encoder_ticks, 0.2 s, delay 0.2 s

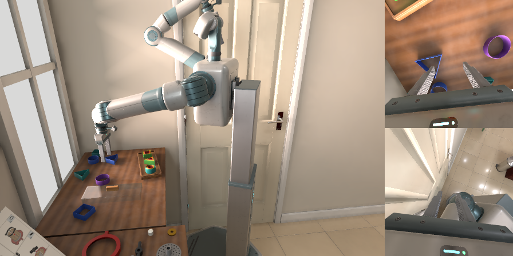R joints 114 -14 12 126 14 97 -16, 107 -314 736, -32 -26 -91, -63 77 0, 41. L joints 76 9 -104 54 -92 69 -116, 725 72 73, 0 1 -100, -30 95 1, 86. Torso joints 917. Base. Camera -245 1166 807, 31 -87 -38, -94 -33 -2
3351,1893,2189,3479,2213,3153,1867,41,2909,2150,864,2658,996,2832,730,86,917,0,0,2048

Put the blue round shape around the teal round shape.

3338,1891,2189,3475,2215,3165,1872,41,2904,2140,867,2629,1002,2834,710,86,917,25,5,2039
